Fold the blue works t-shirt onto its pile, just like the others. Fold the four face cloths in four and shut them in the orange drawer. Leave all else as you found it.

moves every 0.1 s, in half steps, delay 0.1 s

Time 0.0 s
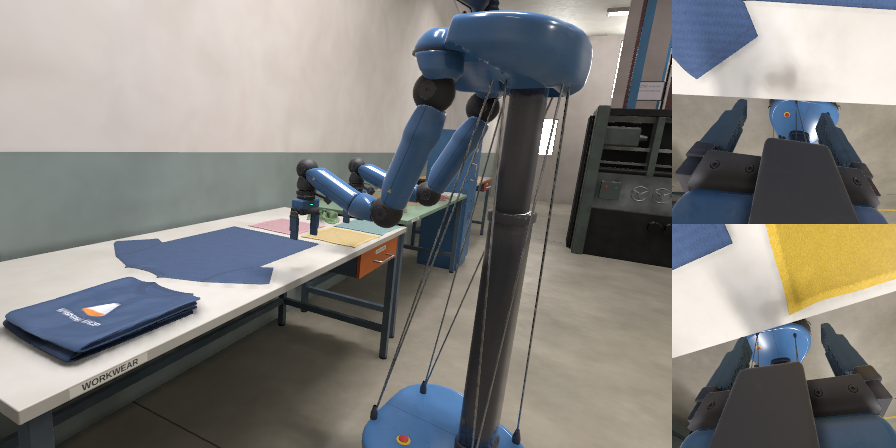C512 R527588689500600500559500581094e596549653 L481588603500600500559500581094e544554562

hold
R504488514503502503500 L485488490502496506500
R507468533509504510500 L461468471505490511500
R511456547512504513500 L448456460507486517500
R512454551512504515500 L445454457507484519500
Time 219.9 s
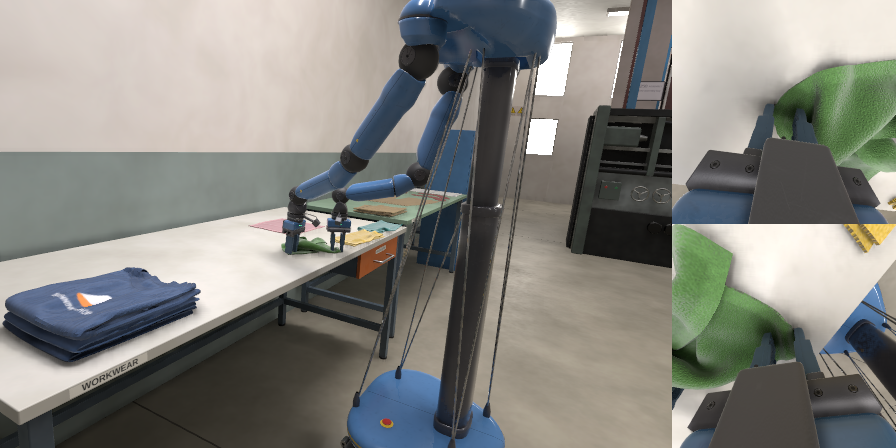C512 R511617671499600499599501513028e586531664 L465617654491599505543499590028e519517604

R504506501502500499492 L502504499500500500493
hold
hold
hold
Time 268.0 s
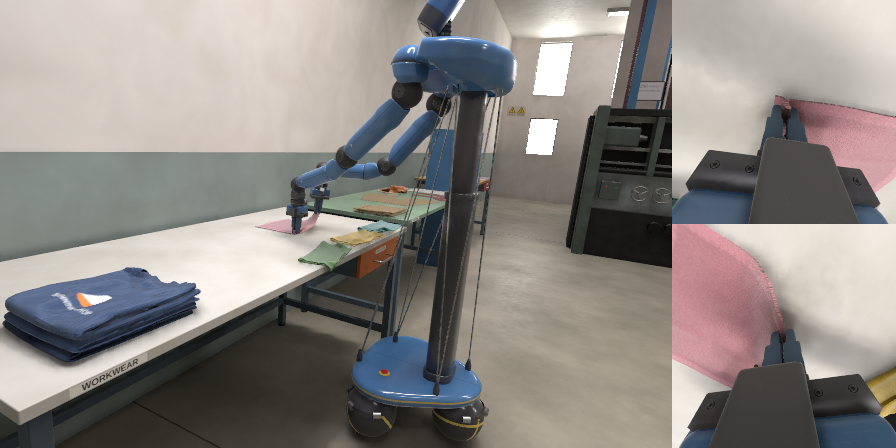C512 R485600784492599509596505529007e566531758 L462617739500600500413500549009e515520692

L496504501500500500495
L496504501
L496504501
hold
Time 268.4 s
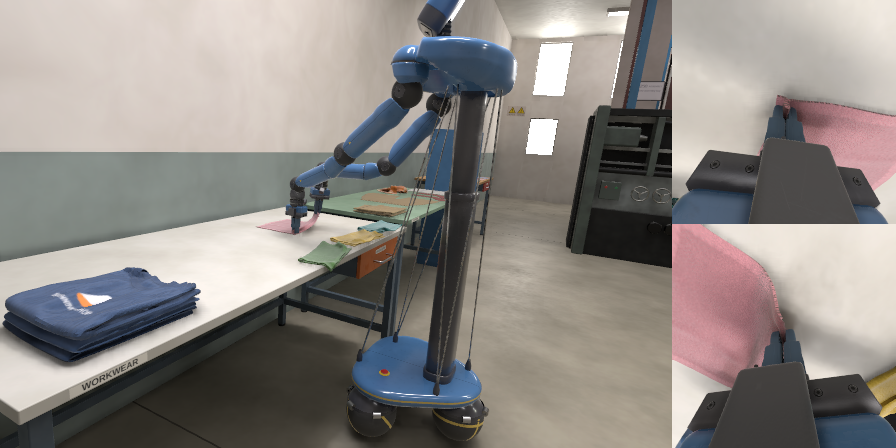C512 R485600784492599509596505529007e566531758 L461617739500600500413500549005e513517694

hold
L499504498
hold
hold
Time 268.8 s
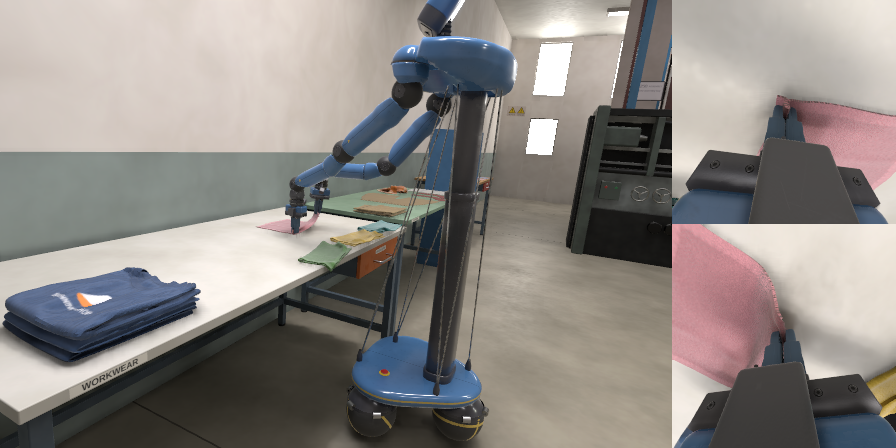C512 R485600784492599509596505529007e566531758 L461617740500600500413500549005e512515695

R498498501 L499498498
R500496500499500502500 L499490498500502500500
R500494500 L499474498501502502500
R502490499499500502500 L499458498504502505500
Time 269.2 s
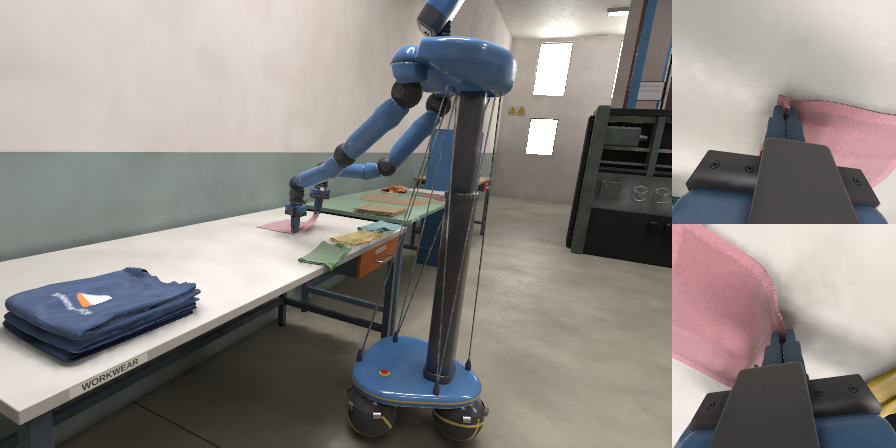C512 R484599784491599509596506529007e566531758 L461615739500600500413499549005e514518693

R502482499499500502495 L501446498504502507500
R504478499501500504500 L501436498504502507500
R502476499501500504500 L501432498504502507500
R502472499 L499434498502502508500
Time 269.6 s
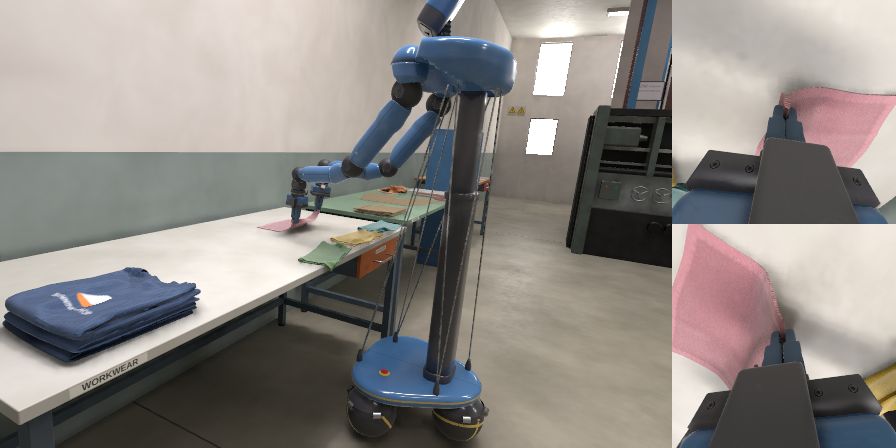C512 R485595784489599509595509529007e568532758 L461603739494600504414493550005e522529686

R502466499501500504500 L499434498502502508500
R504462499502500506500 L501432498504502507500
R507454496502500506500 L507432496504502507500
R511444495502500506500 L511428495505502509500
